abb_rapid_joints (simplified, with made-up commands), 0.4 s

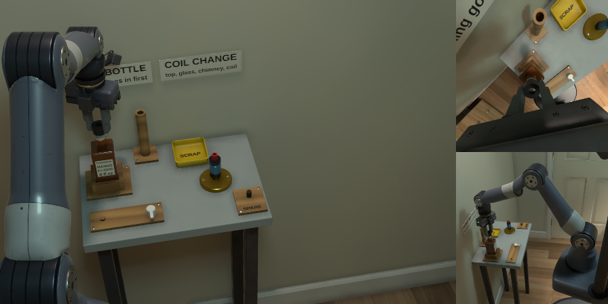R joints -4 46 67 0 67 -166, 600 37 187, 0 0 -100, -17 -98 0, 30. Torso joints 543. Base. Camera -640 -400 1245, 74 8 -67, 9 -100 -2
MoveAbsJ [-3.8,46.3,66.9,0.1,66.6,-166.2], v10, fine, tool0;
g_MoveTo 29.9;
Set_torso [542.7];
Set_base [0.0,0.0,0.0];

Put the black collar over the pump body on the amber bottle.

MoveAbsJ [-3.8,48.4,68.3,0.1,63.1,-166.2], v80, fine, tool0;
g_MoveTo 22.6;
Set_base [0.0,-0.1,0.0];
